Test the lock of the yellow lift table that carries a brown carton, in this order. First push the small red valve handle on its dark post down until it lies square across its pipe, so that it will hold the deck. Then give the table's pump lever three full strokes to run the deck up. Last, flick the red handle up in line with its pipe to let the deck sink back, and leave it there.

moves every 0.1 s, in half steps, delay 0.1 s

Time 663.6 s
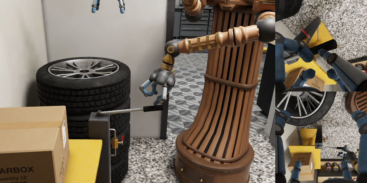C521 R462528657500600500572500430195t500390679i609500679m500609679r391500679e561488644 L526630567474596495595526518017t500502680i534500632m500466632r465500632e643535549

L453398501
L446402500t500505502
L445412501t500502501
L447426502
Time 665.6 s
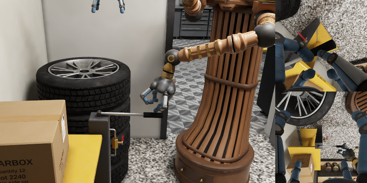C521 R462527657500600500572500430195t500390679i609500679m500609679r391500679e561487644 L528644567474597495595526518013t500498678i534500632m500466632r465500632e643542549

hold
Lt500510505
L500498500t500510505
L498480501t500510505
L496454502t500510505
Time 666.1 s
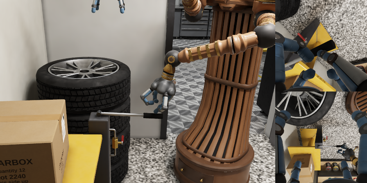C521 R462527657500600500572500430195t500390679i609500679m500609679r391500679e561488644 L528645567474596495595526518013t500499678i534500632m500466632r465500632e643542549

L490424503
L483404502
L471394501t500506503
L462394501
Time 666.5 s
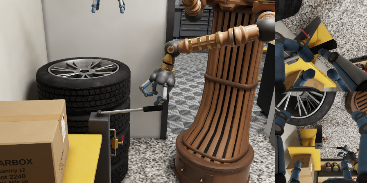C521 R462527657500600500572500430195t500390679i609500679m500609679r391500679e561487644 L526630567474596495595526518018t500503680i534500632m500466632r465500632e643534549

L453396499t500504502
L446400500t500502501
L445412501
L447428502t500500501
